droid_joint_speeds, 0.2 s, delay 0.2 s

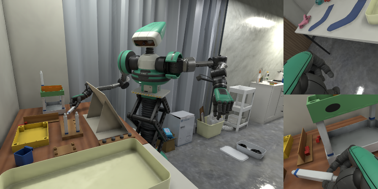R joints -35 23 34 116 -140 30 -121, 385 -474 54, 66 37 -65, 50 -87 1, 6, tips 15 31 124, 16 59 125, 7 45 63, -10 42 57, -22 41 51. L joints 82 121 -84 123 74 -49 34, 341 534 206, 0 -1 -100, -91 -40 0, 11, tips 15 -28 124, 16 -65 125, 6 -43 74, -10 -41 66, -21 -39 60. Torso joints 274. Base. Camera 1141 546 479, -85 -46 -25, -49 87 4

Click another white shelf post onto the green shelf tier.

[0.00, 0.00, 0.00, 0.00, 0.00, 0.00, 0.00, 1.00, 0.000, 0.000, 0.000, 0.000, 0.000, 0.000, 0.000, 0.000, 0.000, 0.000, 0.000, 0.000, 0.000, 0.000, 0.000, 0.00, 0.00, 0.00, 0.00, 0.00, 0.00, 0.00, 0.88, 0.000, 0.000, 0.000, 0.000, 0.000, 0.000, 0.000, 0.000, 0.000, 0.000, 0.000, 0.000, 0.000, 0.000, 0.000, 0.000, 0.000, 0.000, 0.00]
